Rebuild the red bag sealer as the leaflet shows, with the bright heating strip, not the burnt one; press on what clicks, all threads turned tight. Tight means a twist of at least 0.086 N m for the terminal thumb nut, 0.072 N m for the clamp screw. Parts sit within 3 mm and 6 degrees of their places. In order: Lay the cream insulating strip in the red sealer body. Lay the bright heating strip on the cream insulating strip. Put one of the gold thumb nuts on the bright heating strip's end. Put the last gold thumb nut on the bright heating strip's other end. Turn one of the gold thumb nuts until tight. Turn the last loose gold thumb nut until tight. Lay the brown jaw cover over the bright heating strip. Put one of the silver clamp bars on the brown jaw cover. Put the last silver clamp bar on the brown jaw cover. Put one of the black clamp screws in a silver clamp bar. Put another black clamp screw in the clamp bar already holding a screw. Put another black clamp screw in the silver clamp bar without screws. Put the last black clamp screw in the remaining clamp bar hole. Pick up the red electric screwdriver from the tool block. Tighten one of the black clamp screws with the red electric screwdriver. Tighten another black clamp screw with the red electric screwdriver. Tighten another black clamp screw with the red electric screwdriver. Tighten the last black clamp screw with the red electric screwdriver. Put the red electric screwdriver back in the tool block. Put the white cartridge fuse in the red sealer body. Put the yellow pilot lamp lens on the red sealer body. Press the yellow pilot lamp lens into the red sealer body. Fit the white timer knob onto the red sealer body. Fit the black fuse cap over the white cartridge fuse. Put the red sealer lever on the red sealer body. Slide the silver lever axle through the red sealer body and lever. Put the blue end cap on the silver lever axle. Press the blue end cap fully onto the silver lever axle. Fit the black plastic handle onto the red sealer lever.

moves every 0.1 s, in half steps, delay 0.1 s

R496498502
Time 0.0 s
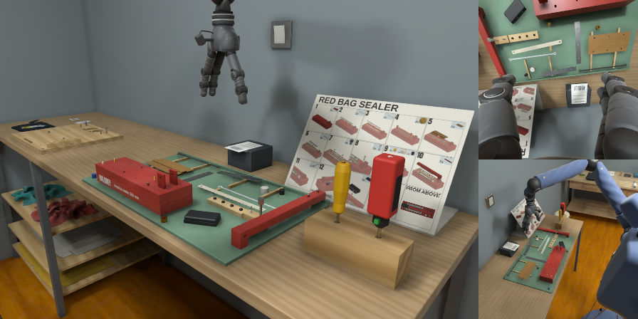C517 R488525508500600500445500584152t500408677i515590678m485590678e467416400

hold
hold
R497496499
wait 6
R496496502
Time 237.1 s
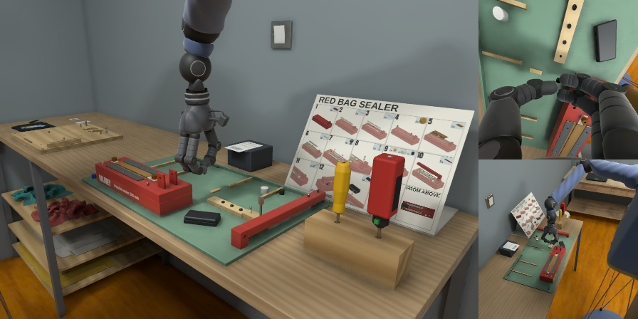C517 R469571480503600504444505418000t500487658i515511660m485509660e499432391

R404490559498510501500
R404490559498510501500e480516586
R404490559498508501500e477510589
R405490558496508502500
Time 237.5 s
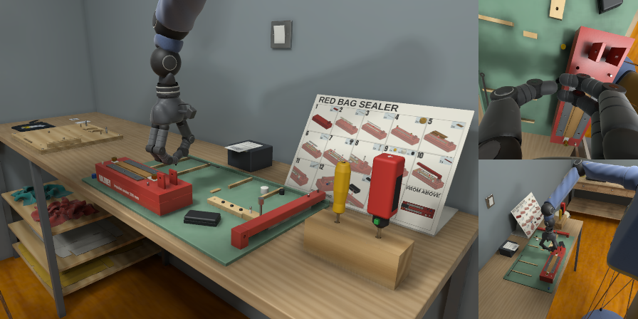C517 R449569493502600503438503422000t500487659i515511660m485509660e495435410

R404492559497510503500
R404492559499510503500
R405492556498510501500
R414494552498508501500e460512582
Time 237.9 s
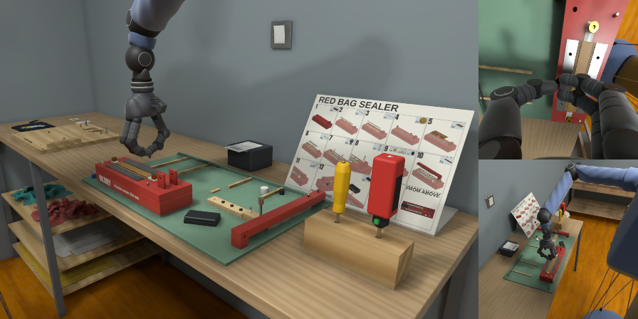C517 R428568505500600501432501426000t500487659i515511660m485509660e487439429

R425502547500506500500
R450516529500504500500
R473524514
R489518505500502500500
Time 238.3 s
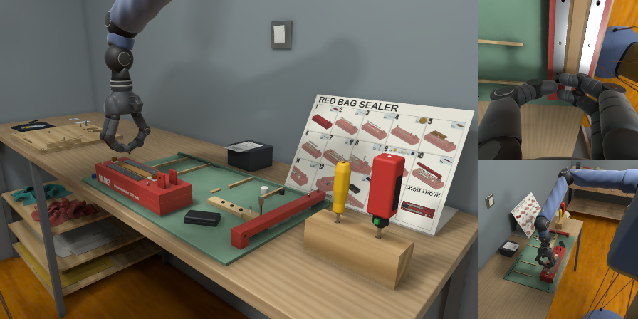C517 R415570513500600500429500429000t500487659i515511660m485509660e480443440

hold
hold
hold
hold
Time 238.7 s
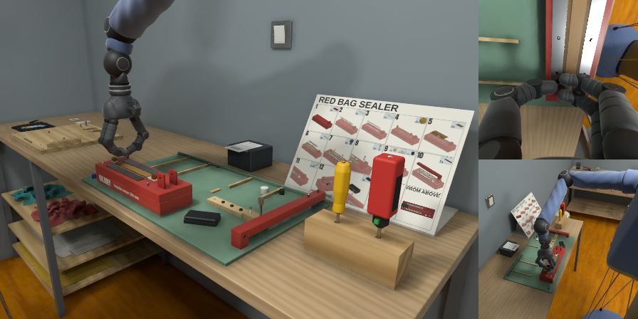C517 R414572514500600500429500430000t500487659i515511660m485509660e480444440

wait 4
R497498499
hold
hold
hold
R503506497507500492500
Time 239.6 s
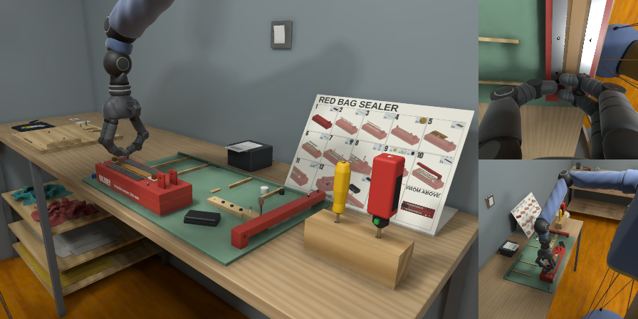C517 R414572514500600500429500430000t500487659i515511660m485509660e480444440

R508514494514500487500
R505512496509500491500
R499506498503500497500
hold
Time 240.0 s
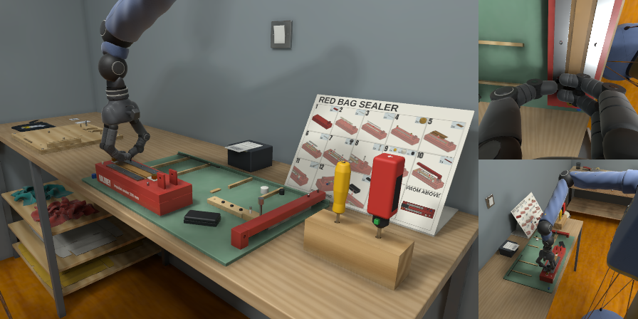C517 R416574513506600507429509430000t500487659i515511660m485509660e481445439

hold
hold
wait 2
R498500501
hold
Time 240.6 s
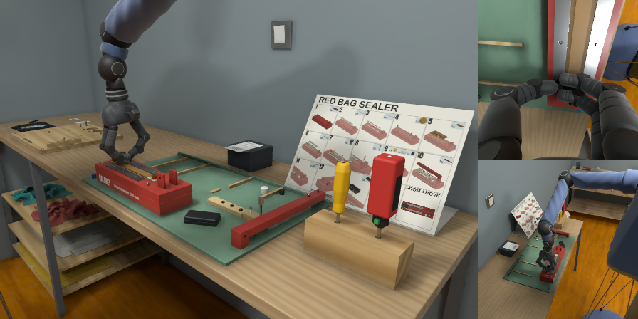C517 R416574513506600507429509430000t500487659i515511660m485509660e481445439

hold
hold
R498494501504500498500
R496492502507500497500
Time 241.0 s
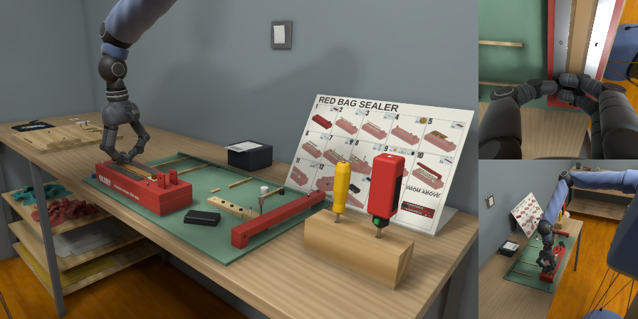C517 R416574513507599508429510430000t500487659i515511660m485509660e481445438

R496496500
R497502499
hold
hold
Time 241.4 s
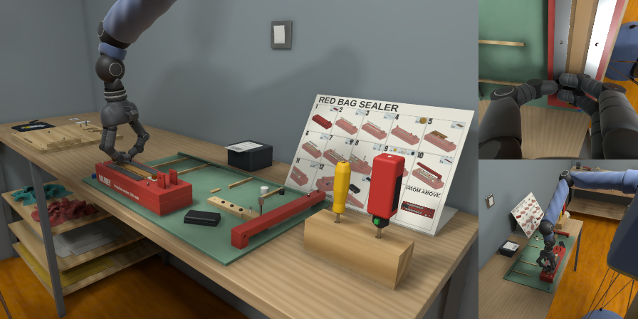C517 R416574513508599510429512431000t500487659i515511660m485509660e481445437

hold
hold
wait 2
R496500502
hold
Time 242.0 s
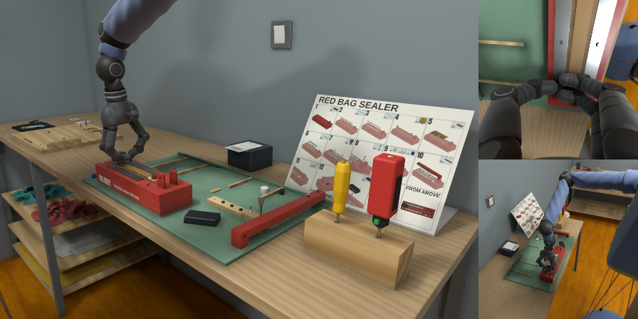C517 R416574513508599510429512431000t500487659i515511660m485509660e481445438

R496502502
hold
R496502502
hold
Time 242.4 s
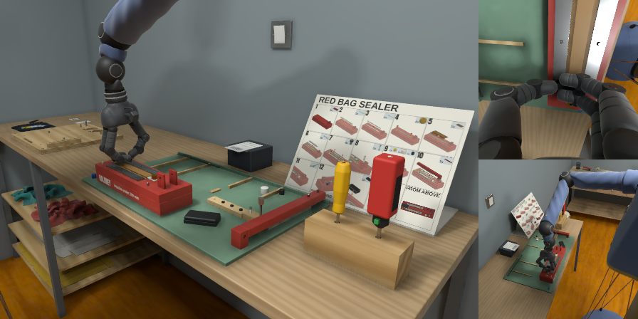C517 R416575513508599510429512431000t500487659i515511660m485509660e481446438

R497502499
Rt500502499i500498500
R498500501
hold
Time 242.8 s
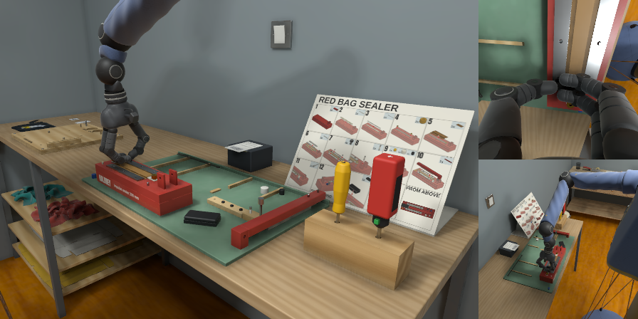C517 R416576513508599510429512431000t500487659i515511660m485509660e481446438

Ri500498499
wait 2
Rt500501500i500499500
Rt500499500i500501500m500501500
Rt500497500i500502500m500503500
Rt500496500i500504500m500504500
Rt500495500i500505500m500505500
Rt500495500i500507500m500507500
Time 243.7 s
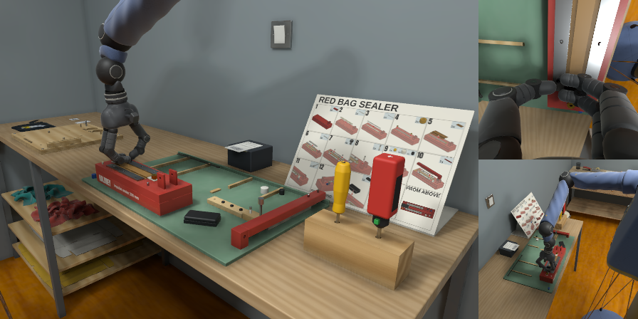C517 R416576513508599510429512431007t500484659i515514660m485512660e481446438

Ri500505500
Ri500503500
hold
hold
R496492500
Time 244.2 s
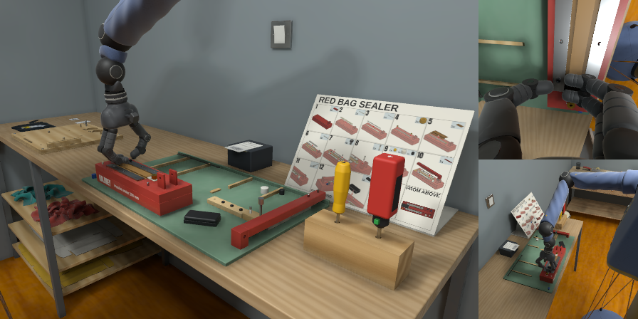C517 R416576513508599510429512431015t500480659i515519660m485518660e481446438

R496486500
R498480501
R498480501
R498486501
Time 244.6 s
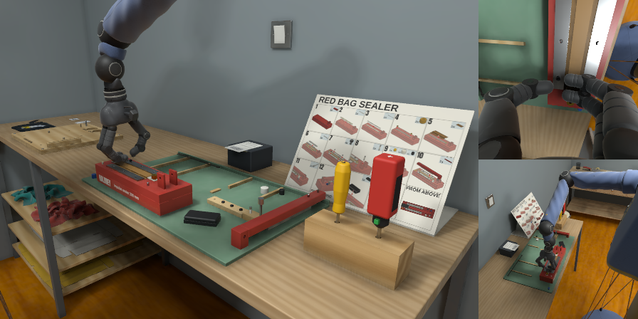C517 R416573513508599510429512431015t500480659i515519660m485518660e481444438

hold
hold
hold
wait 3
R507478492t500501500i500499500
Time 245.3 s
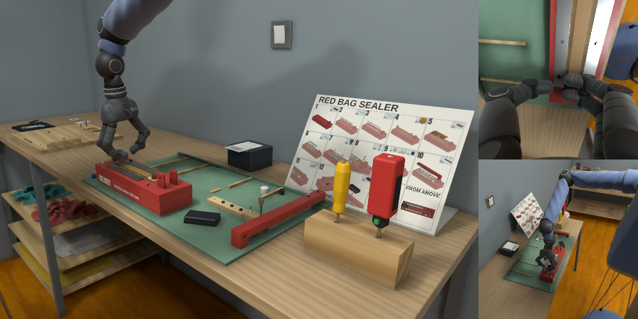C517 R416572513508599510429512431015t500480659i515519660m485518660e481444438

R523462483499498498500
R549466467500494500500e532462448
R569484454498494501500
R582492443496494502500
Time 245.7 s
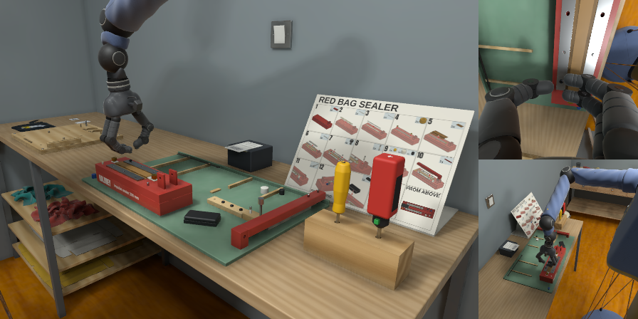C517 R424566508508599510431512429014t500481659i515518660m485518660e488437427

R586498442496492502500
R587498441498492501500
R587498441498492501500e530484405
R587498441498492501500e526478407
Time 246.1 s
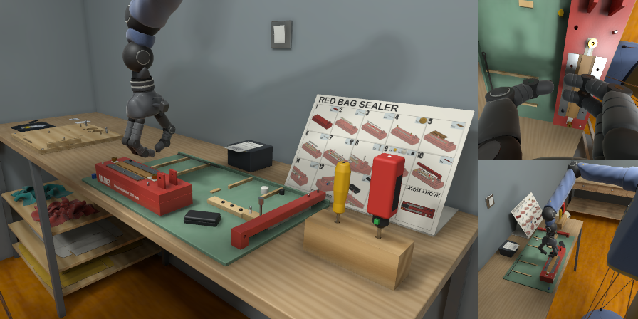C517 R446566493506599508436510424014t500481659i515518660m485518660e496433407

R587496441498492501500
R589498440498492501500
R587498441498492501500
R587498441497494499500
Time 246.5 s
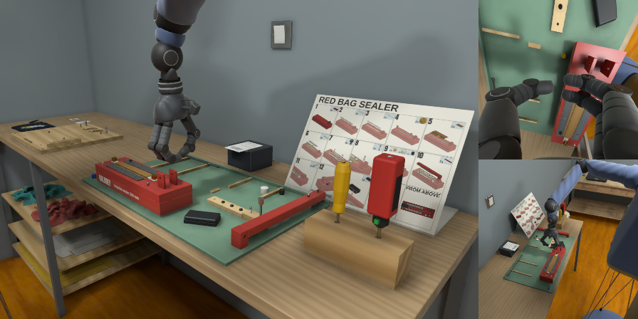C517 R463566482505600507440509421014t500481659i515518660m485518660e500430387

R586502443497494499500e507484429
R581520446496492502500e504494441
R569540454496492502500
R543562469498494501500
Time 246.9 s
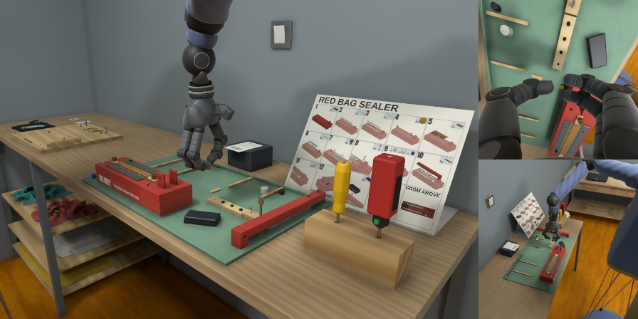C517 R482569470503600505444506417014t500481659i515518660m485518660e501429374

R516572486499494498500
R501564497499496498500
R496546502
R496524502
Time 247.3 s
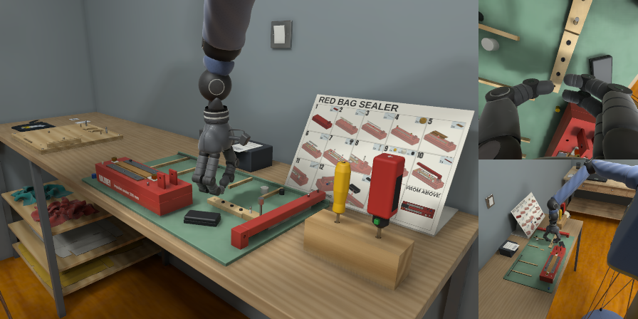C517 R487584467503600504448505415014t500481659i515518660m485518660e500437375

hold
hold
hold
hold
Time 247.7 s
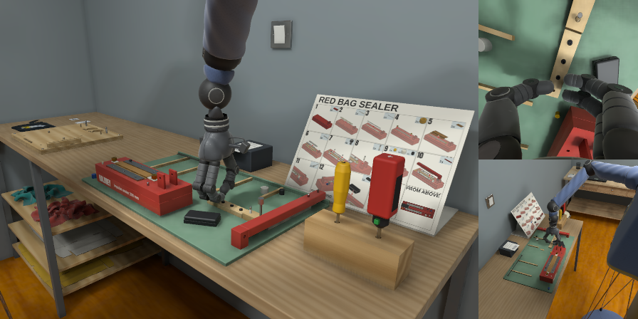C517 R486586467503600504447506415014t500481659i515518660m485518660e500438375

hold
R496496502
R496496502
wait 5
R499508503500498500500
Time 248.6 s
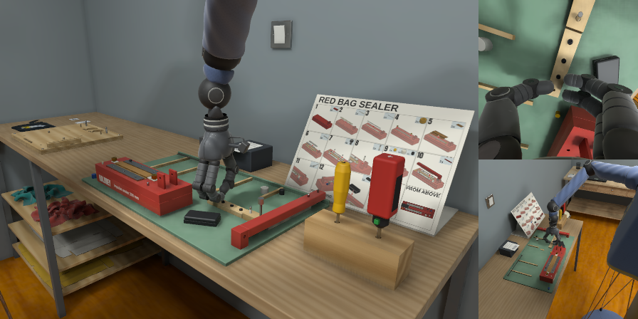C517 R486586467503600505447506415014t500481659i515518660m485518660e500438375

R499518503e498512510
R498518501e498512510
R498512501e498510505
hold
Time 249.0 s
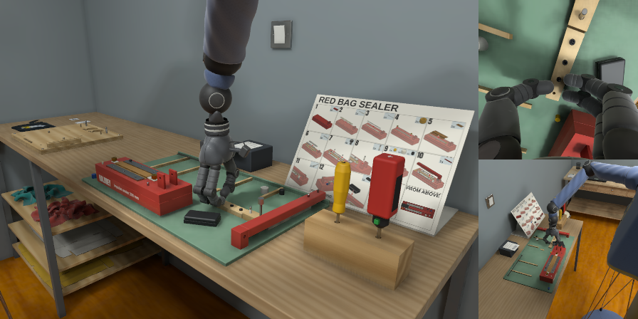C517 R487590467503600504448505415014t500481659i515518660m485518660e500440377

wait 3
Ri500500501
hold
hold
R497496499
R497494499
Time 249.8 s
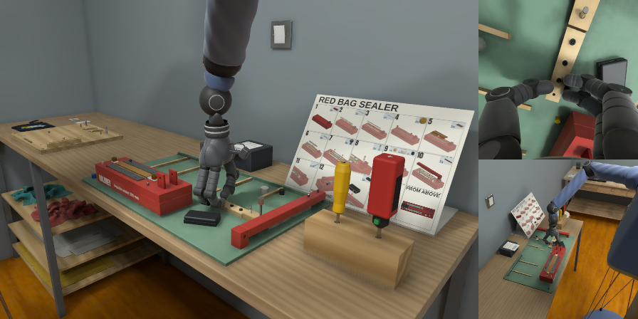C517 R487590467503600504448505415014t500481659i515517660m485518660e500440377

hold
R498500501
hold
hold
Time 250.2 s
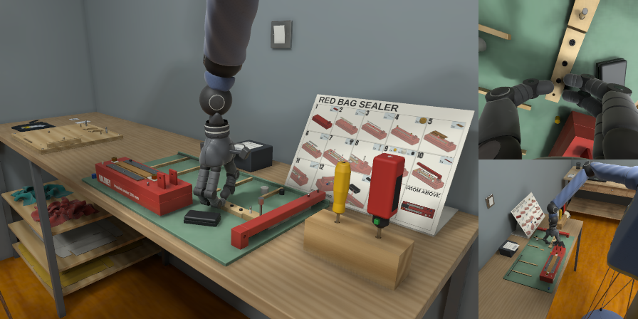C517 R487590467503600504448505415014t500481659i515518660m485518660e500440377

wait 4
Rt500505500i500495500m500496501
hold
Rt500505500i500495500m500495500
Rt500504500i500495500m500495500
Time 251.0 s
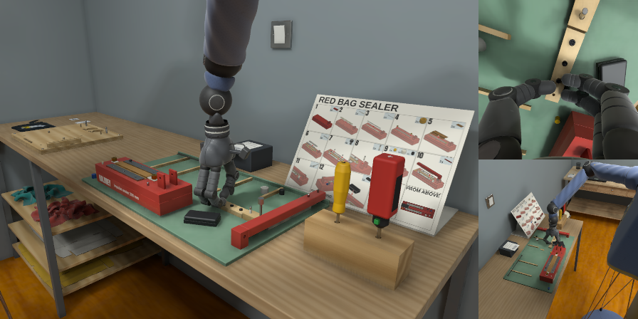C517 R487590467503600504448505415005t500486659i515513660m485514660e500440377

Rt500504500i500495500m500495500
Rt500504500i500495500m500495500
Rt500500499i500499500m500500499
Rt500501498i500499499m500500499
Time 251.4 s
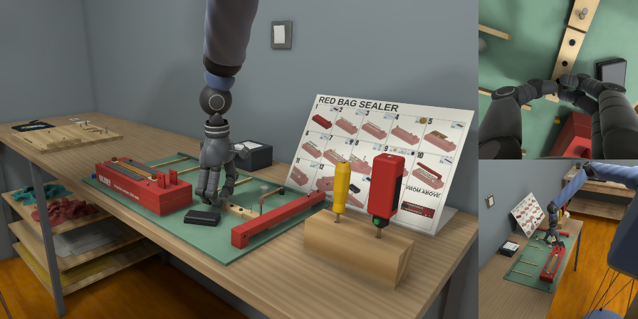C517 R487590467503600505448506415000t500488660i515511661m485509660e500440377

R496496502
R496490502t500503498i500497499m500499500
R497488499
Rt500502499
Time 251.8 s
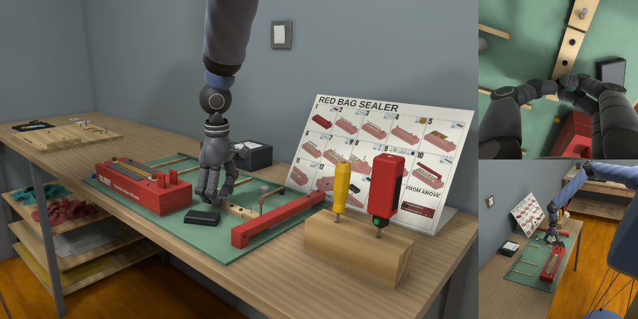C517 R487589467503600505448506415000t500488659i515512661m485510659e500439376

Rm500499500
hold
hold
R496488502
R496476502
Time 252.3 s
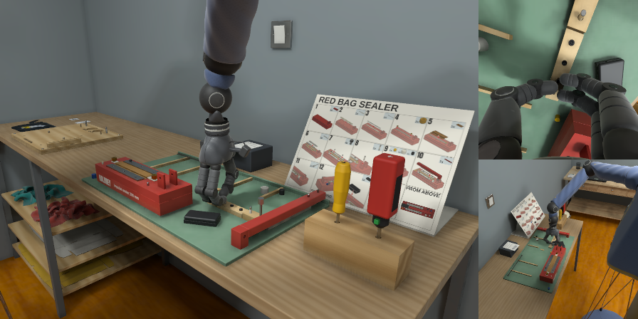C517 R487588467503600505448505415000t500488659i515512661m485509659e500439376

R498460501
R498444501
R491426504498502501500
R478418510498506501500e503454503
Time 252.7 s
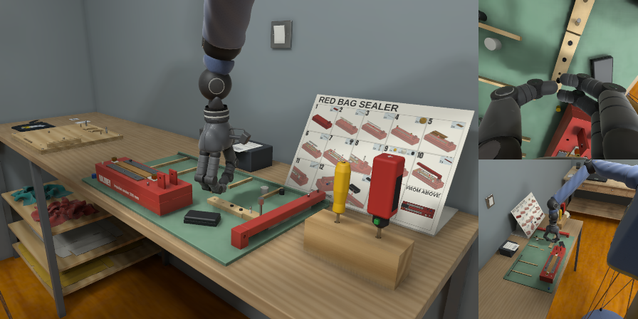C517 R486577467503600505448506415000t500488659i515512661m485509659e501432374

R452432526498508501500
R425456538497510503500
R409478546497512503500
R405490547496512502500
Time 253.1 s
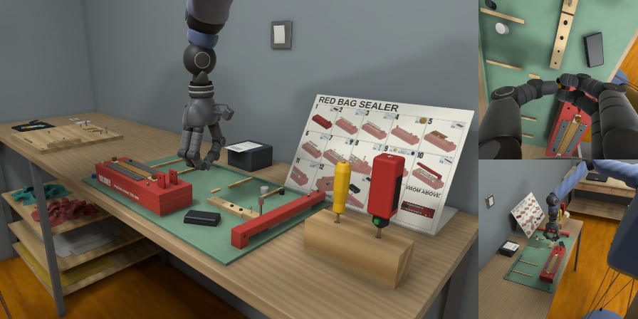C517 R472566474502600504441504419000t500488659i515512661m485509659e501428382

R404498545496512502500e490514579
R404498545496512502500
R405498547496512502500
R406500545499510503500
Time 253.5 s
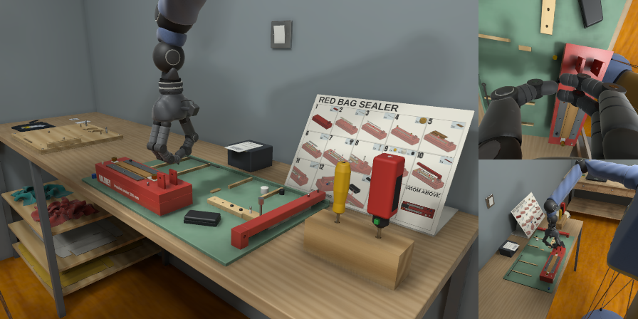C517 R452566484501600501434502425000t500488659i515512661m485509659e498432400

R415504540499510503500
R429508532498508501500
R453518523498506501500e485520544
R477528513
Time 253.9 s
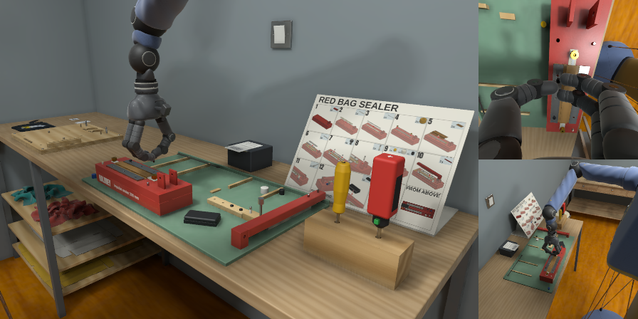C517 R437569491500600500429500429000t500488659i515512661m485509659e494437413

R491520504
hold
hold
hold
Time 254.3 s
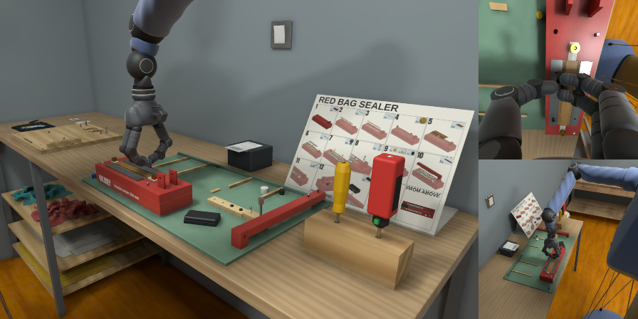C517 R436572492500600500429500429000t500488659i515512661m485509659e493439414

hold
hold
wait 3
R499498498
hold
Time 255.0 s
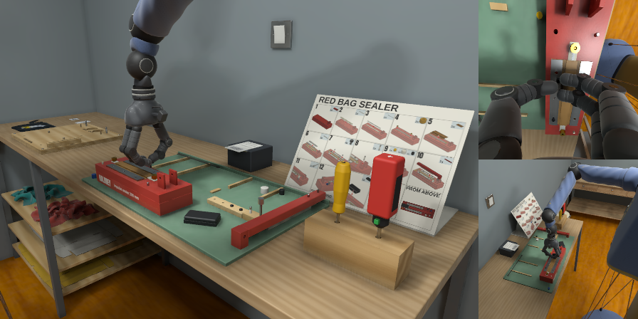C517 R436572492500600500429500429000t500488659i515512661m485509659e493439413

hold
hold
R504504500494502505500
R513510499488502508500
R508510499490500507500
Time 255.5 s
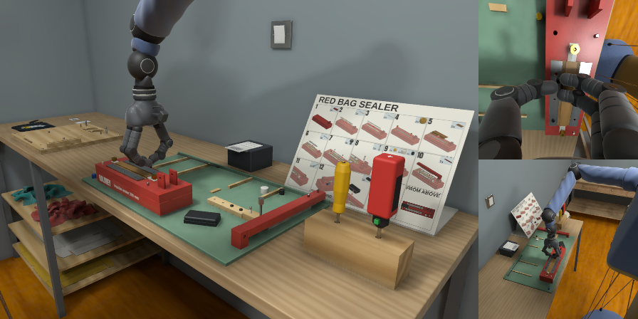C517 R437573491497600497429496430000t500488659i515512661m485509659e493439414

R500506500
R497502499
hold
hold
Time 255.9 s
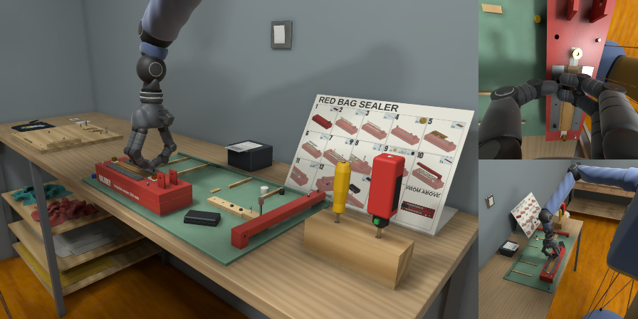C517 R438574491495600494429492430000t500488659i515512661m485509659e493440414

R496498502
hold
hold
hold
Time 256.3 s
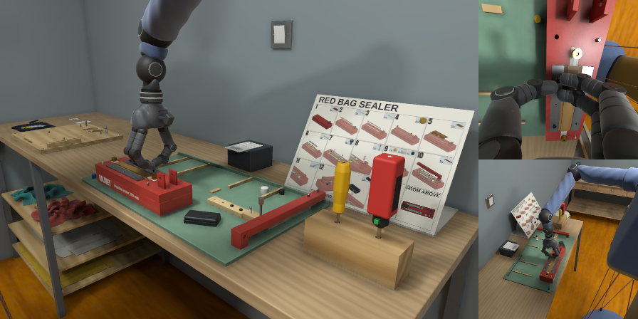C517 R438574491495600494429492430000t500488659i515512661m485509659e492440415

R496498502
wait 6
R496500502
hold
R496502502
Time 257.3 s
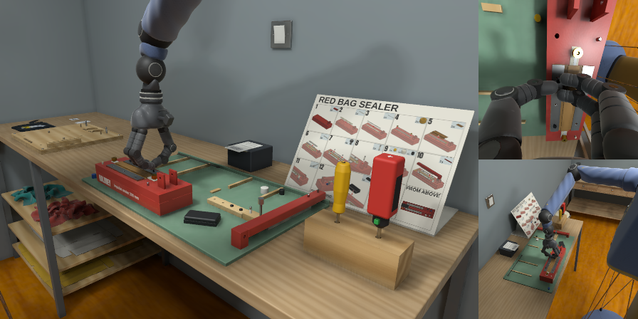C517 R438575491495600494429492430000t500488659i515512661m485509659e492440415

hold
R498502501
R497502499
R496502500
